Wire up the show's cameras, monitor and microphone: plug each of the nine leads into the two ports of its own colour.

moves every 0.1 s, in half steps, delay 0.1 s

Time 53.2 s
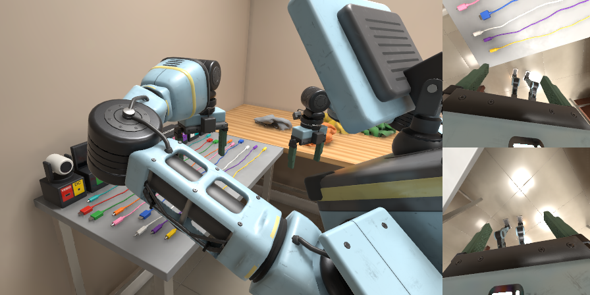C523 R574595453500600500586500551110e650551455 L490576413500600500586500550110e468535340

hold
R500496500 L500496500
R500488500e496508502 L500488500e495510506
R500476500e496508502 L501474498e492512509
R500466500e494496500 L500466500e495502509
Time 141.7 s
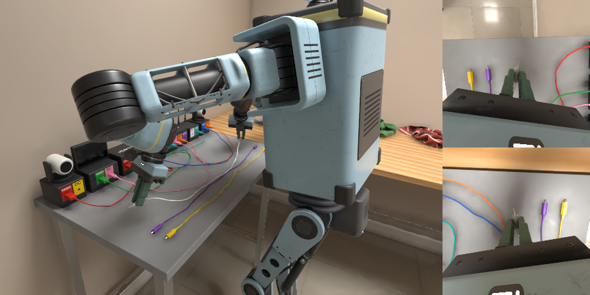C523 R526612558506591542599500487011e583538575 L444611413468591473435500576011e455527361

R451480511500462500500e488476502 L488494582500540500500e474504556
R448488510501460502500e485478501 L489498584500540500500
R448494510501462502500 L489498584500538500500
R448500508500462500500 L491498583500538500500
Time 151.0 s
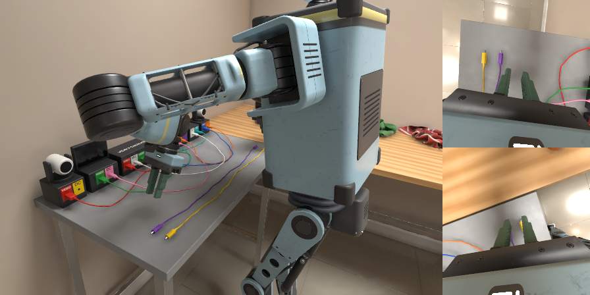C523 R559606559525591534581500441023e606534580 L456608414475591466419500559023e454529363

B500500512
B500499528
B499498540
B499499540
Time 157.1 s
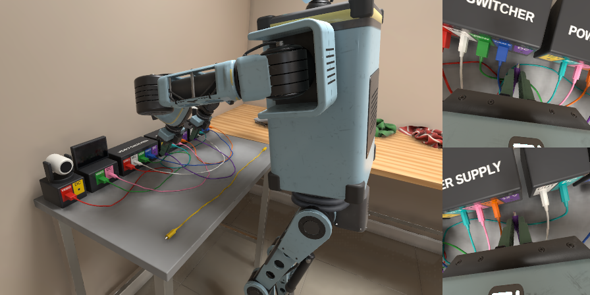C523 R468615554463591521549500587011e553534569 L443617506464591520549500587011e459537425

R498502501
hold
hold
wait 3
R495502504 L495500504
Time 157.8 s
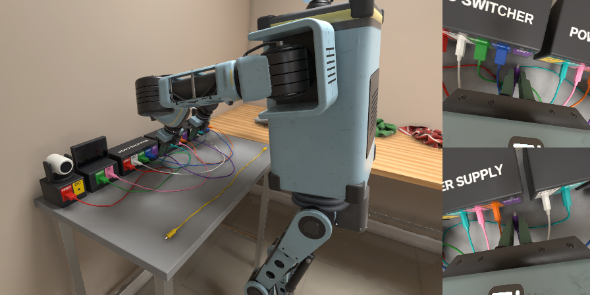C523 R468616555463591521549500587011e553534569 L442618506464591520549500587011e459538425

R490502506 L490500508e501494508
R488502507e489496494 L487500510
R488500507 L486500508
R486498508 L486500508500502500500
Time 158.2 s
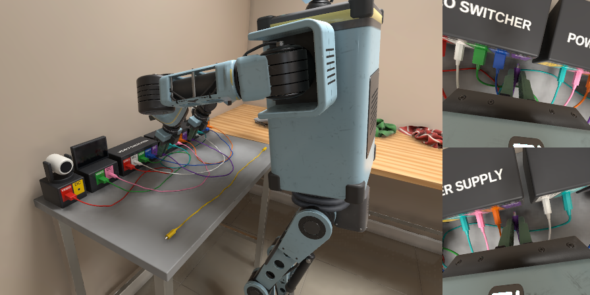C523 R466616556463591521549500587011e551533567 L440618508464591520549500587011e459537427

R484500509 L486502508
R482500509 L482500509
R479498511 L481500512
R476498514 L476498514
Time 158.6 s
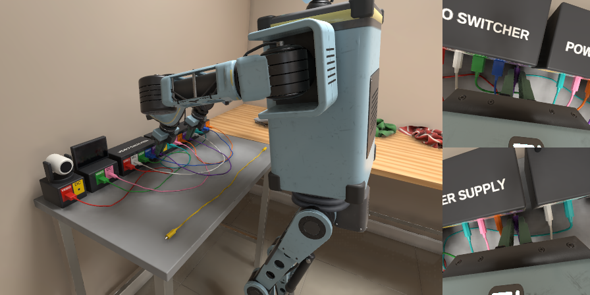C523 R463616557464591520549500587011e549534565 L437618510464591520550501587011e460538429

R470498516 L472498516503500501500
R474498515 L476500514
hold
hold
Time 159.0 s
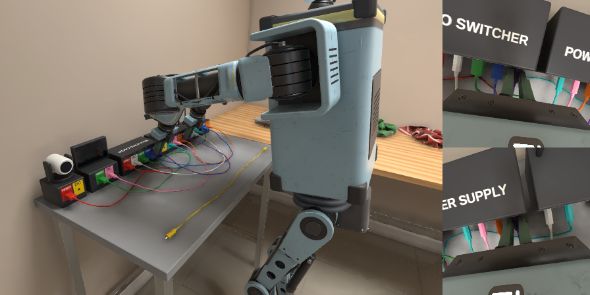C523 R462616558466592520549500587011e548535564 L436618510465592519550500587011e461538430

R484498509 L487498510
R491498504 L491500506
R498498501 L499498503
R504498499 L504498499
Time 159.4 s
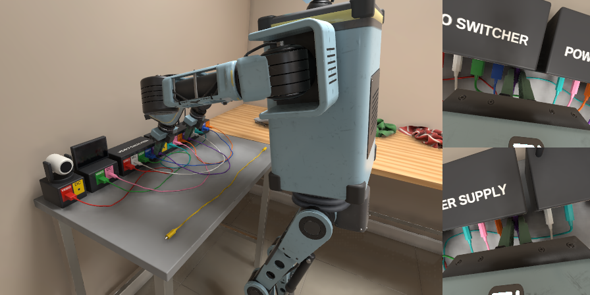C523 R462616558465591520549500587011e549535565 L436618510465591520550500587011e460538429

R506498498 L504498499
hold
hold
R502498499 B500500500
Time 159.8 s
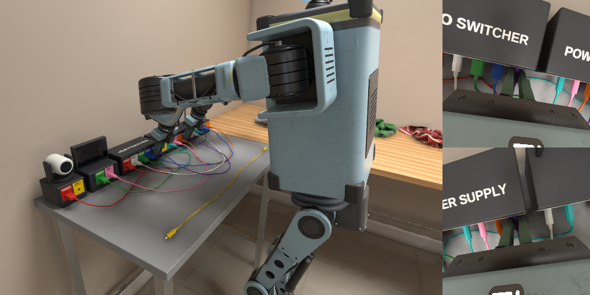C523 R462616558463591520549500587011e550535566 L436618510464591521550500587011e460538428

L504498499
hold
hold
R502498499500500500510 L504498499500500500510
R502498499500500500507 L504498499500500500507
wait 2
